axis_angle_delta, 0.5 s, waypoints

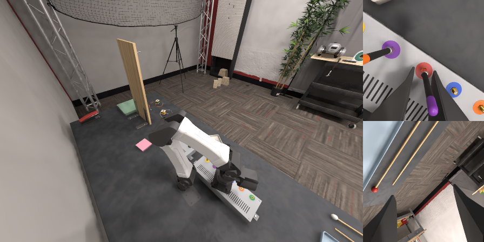R 363 -298 176, 74 4 -67, 37 81 46, 75. L 239 215 62, 27 16 -95, 51 -86 -1, 24. Camera -112 70 656, 44 63 -64, 82 -57 0

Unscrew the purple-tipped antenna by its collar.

right position: 0.0 0.0 0.0; rotation: 0.04 -0.20 -0.98 0.1
left position: 0.0 0.0 0.1; rotation: 0.03 0.00 -1.00 8.5; gripper: 0.0
